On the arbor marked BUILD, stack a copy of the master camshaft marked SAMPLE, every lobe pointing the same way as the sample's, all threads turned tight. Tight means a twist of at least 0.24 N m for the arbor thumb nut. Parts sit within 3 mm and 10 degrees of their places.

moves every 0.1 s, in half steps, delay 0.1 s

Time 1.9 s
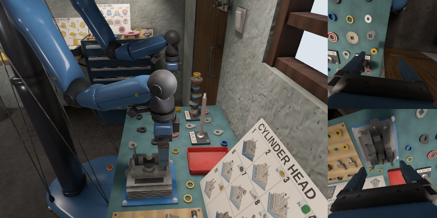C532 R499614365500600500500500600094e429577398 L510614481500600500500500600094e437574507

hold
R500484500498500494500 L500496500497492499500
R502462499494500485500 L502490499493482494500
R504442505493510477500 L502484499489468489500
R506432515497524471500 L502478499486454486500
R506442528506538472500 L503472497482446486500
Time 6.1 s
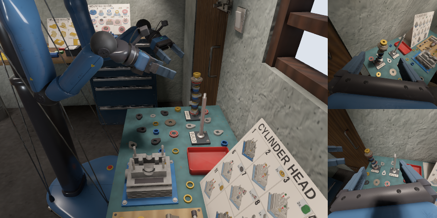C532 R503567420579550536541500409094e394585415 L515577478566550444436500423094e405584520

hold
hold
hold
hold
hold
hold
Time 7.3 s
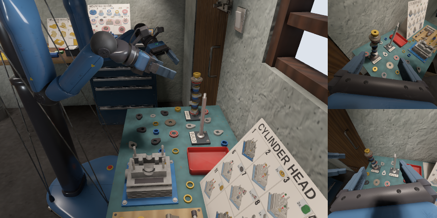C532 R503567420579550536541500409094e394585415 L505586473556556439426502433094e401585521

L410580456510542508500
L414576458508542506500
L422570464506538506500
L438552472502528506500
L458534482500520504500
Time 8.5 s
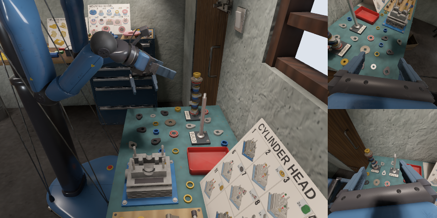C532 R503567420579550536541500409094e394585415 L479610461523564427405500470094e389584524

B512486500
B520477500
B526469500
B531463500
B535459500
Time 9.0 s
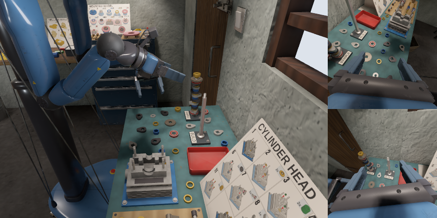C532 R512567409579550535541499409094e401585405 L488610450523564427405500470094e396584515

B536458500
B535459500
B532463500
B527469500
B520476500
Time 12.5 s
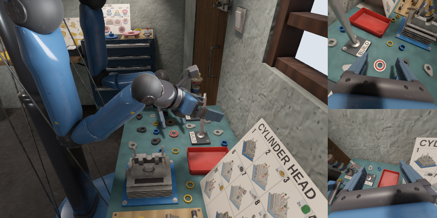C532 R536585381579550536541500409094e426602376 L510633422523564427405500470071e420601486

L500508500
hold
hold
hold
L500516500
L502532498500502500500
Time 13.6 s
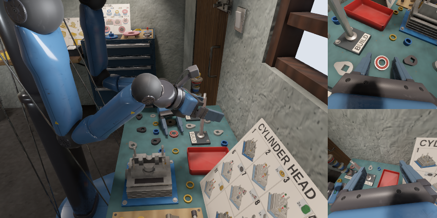C532 R536585381579550536541500409094e426602376 L510643422522564427404500471060e420601486

hold
L500500500500500500460
L500500500500500500460
L500500500500500500460
hold
L500500500500500500460
L500500500500500500460
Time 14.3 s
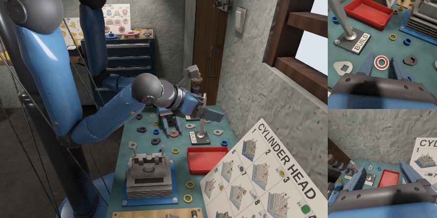C532 R536585381579550536541500409094e426602376 L510643422522564427404500471041e420601486

hold
hold
L500486500
R500500500 L502464500
L506434500500498500500
L514406498500496500500
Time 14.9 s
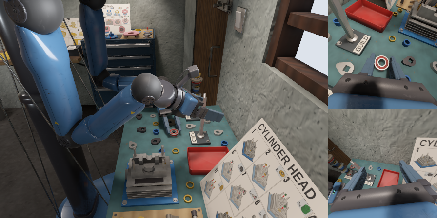C532 R536585381579550536541500409094e426602376 L510640422522564427404500471041e420601486

L522390494500494500500
L530384492500492500500
L536382492500492500500
L536380490500492500500
L538382490500490500500
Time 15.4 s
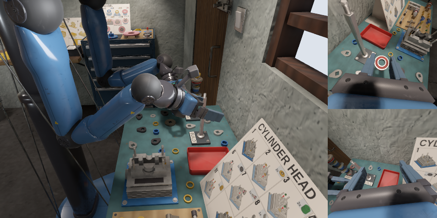C532 R536585381579550536541500409094e426602376 L517610421527565429406500465041e430602483

L544386490500488500500
L560404486500484500500
L580434482500480500500
L574470484500482500500
L546504490498488498500
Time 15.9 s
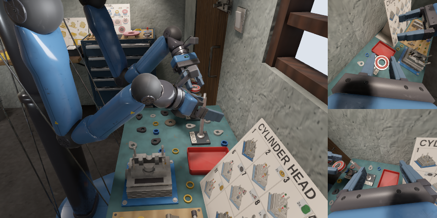C532 R536585381579550536541500409094e426602376 L532583417536565433412500452041e454598475

L520518496498494498500
L504512500
L500504502500498500500
L500502500
hold
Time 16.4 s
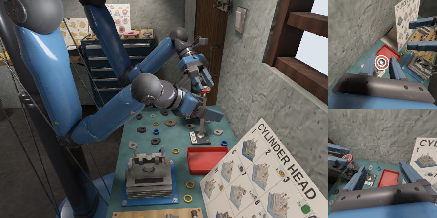C532 R536585382579550536541500409094e426602376 L539585416541564435415500447041e456597474

hold
L500500500
hold
hold
L500510498
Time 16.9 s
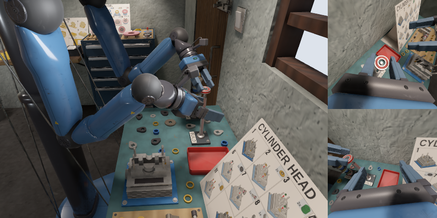C532 R536585381579550536541500409094e426602376 L539585416541564435415500447041e456597474

L502522494
L502528494
L500530498
L498536500
L500546500
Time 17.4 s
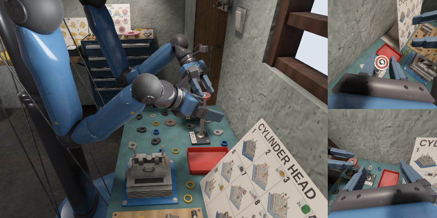C532 R536585381579550536541500409094e426602376 L539592415541564435415500447041e453598475

L500564500
L498580502
L500584500
L500586500
L498588502
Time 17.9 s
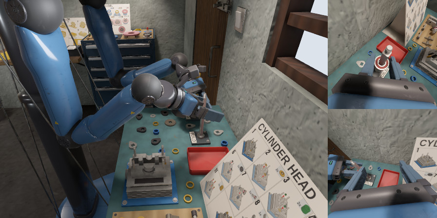C532 R536585381579550536541500409094e426602376 L540612415540564435415500447041e445600478

L498586502
L500580500
L500570500
L498554502
L498534502
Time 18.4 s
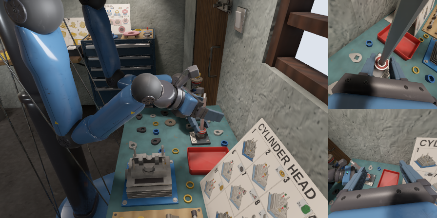C532 R536585381579550536541500409094e426602376 L540634415541564435415500447041e441601479

L500516500
L500504500
hold
hold
R500500500500500500461 L500500500500500500517
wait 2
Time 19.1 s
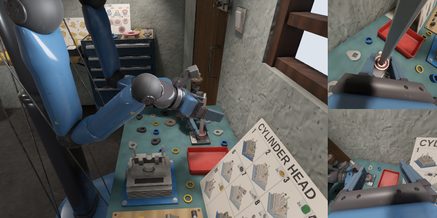C532 R536585381579550536541500409094e426602376 L539637415541564435415500447041e440601480

hold
hold
hold
R504490508496494498500 L494494508
R512476520492486494500 L486482522
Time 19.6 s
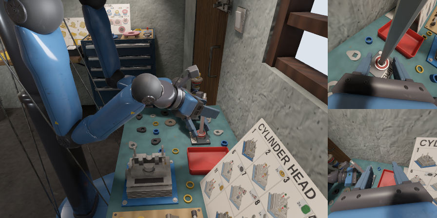C532 R536585382579550536542499409055e426602376 L539637415541564435415500447058e440601480

R520456534484476488500 L474470540504498498500
R530438548478464484500 L466458558512496496500
R536440562474456480500 L458450570524492492500
R540464568472452482500 L454444580538486488500
R540494572472448486500 L452440584544482486500
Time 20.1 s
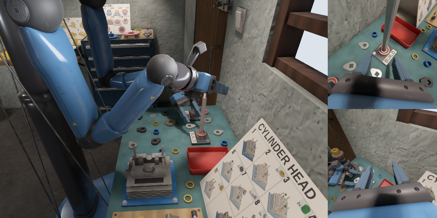C532 R543572394572548550566476428055e443601373 L530627430547570446418511444058e430602483

R540520574474444488500 L452436584542484486500
R540544572478444496500 L450436578522492492500
R536568568482446504500 L446438568488504506500
R530586564488450514500 L446438560466512514500
R524600554492456526500 L450440554458516514500
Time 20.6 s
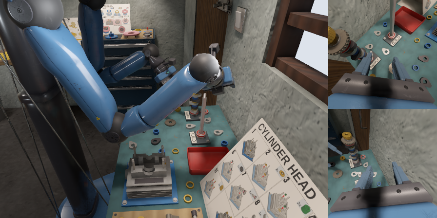C532 R554583414543558570590463476055e462596374 L516609450552575459422522441058e415601486

R520604546496462534500 L458448544462516512500
R514602538500468538500 L470462530474512508500
R512600532500472536500 L480474518484508506500
R510600526500476528500 L490488510492504504500
R506598520502482522500 L498496504
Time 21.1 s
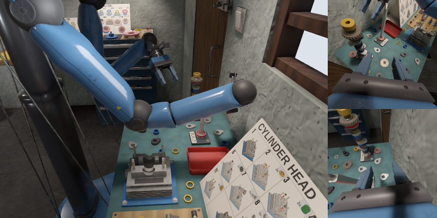C532 R559611426498565576599492509055e479587377 L507599460541565436415501447058e416601480

R502596510500492512500
R500590502
R498568498
R498542498
R500524498
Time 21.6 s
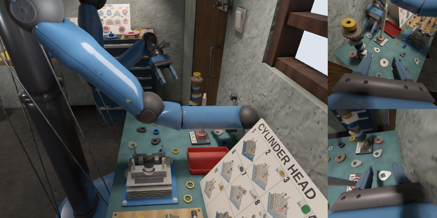C532 R559633428488564576599500515055e487581379 L507598460541565436415500447058e417601480

R500512500
R500504500500500500500
hold
hold
hold
hold
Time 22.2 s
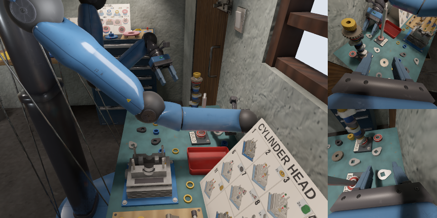C532 R559635428489564576599500515055e488580379 L507598460541565436415500447058e417601480

R500516502
R500532504
R500534504
R500530500
R500518500
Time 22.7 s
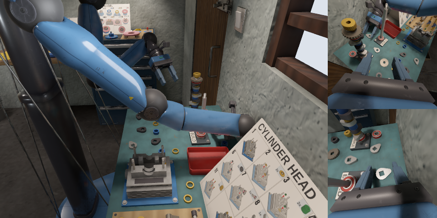C532 R559642428488564576599500515055e490578379 L507598460541565436415500447058e417601480

R500504500
hold
hold
R500500500500500500460
R500500500500500500460
R500500500500500500460
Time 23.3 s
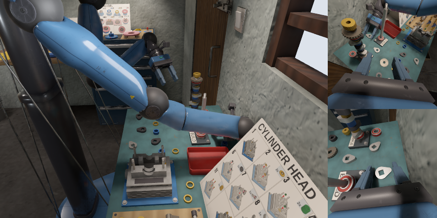C532 R559643428489564576599500515055e491577379 L507598460541565436415500447058e417601480

hold
R500498500500500500460
R500498500500500500490
R500486500500500500490
R500462500500500500490
